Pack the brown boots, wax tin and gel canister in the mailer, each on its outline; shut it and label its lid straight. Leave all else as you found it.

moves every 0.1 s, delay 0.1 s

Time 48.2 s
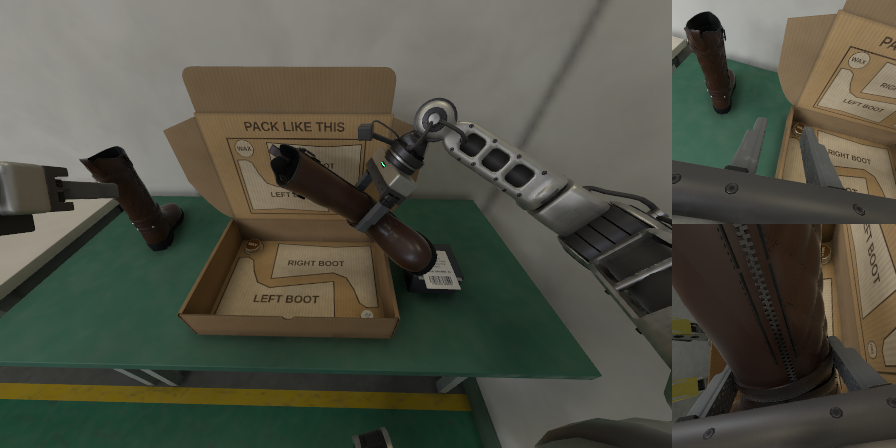C542 R510577343448586496486496599088e592554304 L413546319497556583600500504037e375556229 E488542

R492509512515504475500
R492509512514505476500
R489512513512506479500
R485518515510508483500
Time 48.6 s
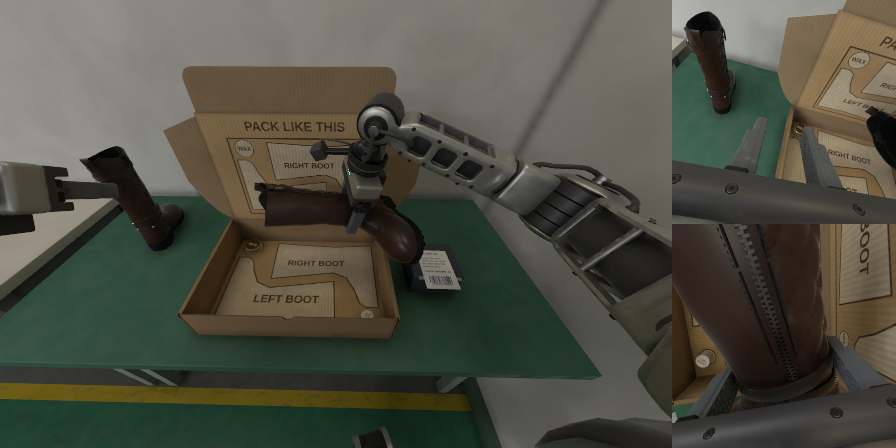C542 R505582349489597521487478597088e574548314 L413546319497556583600500504037e375556229 E488542

R481526514505511488500
R480532512501512493500
R486530507499509495500
R493523503499506497500
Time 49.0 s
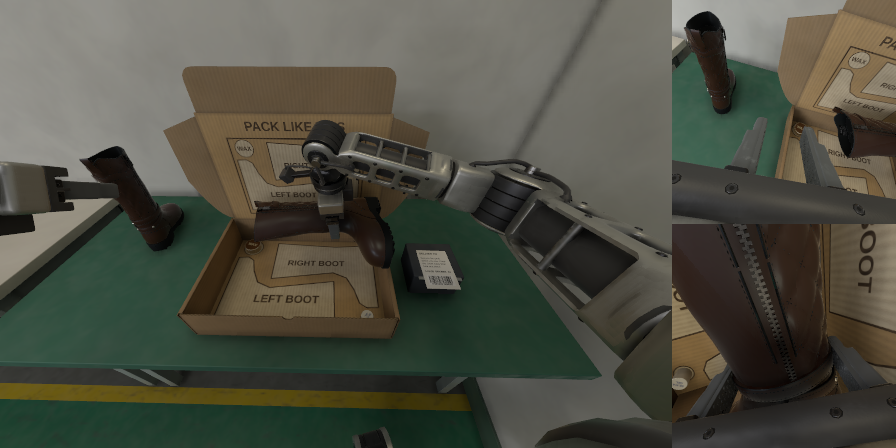C542 R498594355510596527498473596088e559550316 L413546319497556583600500504037e375556229 E488542

R498512500500504499500
hold
R500499499499500500500
hold
